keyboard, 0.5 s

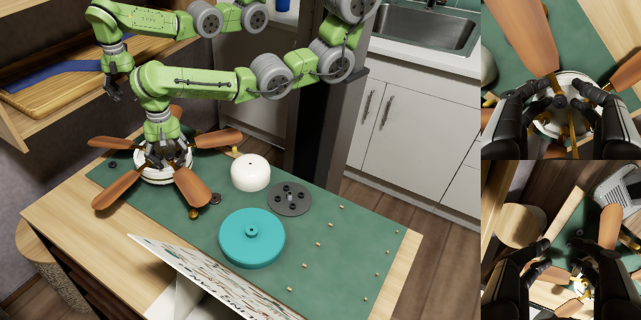R -376 613 949, 0 100 -1, 100 0 0, 31, tips 19 -24 146, 18 23 147, -18 24 146, -18 -23 147. L -219 677 715, 0 100 0, -98 0 -20, 32, tips 19 24 147, 18 -24 147, -18 -24 146, -18 24 146. Base. Camera 786, -2 69 72, 100 3 0

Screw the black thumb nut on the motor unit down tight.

L> d13 w13 q62 x6 thumb 0 -4 0 index 0 5 0 middle 0 3 0 ring 0 -4 0
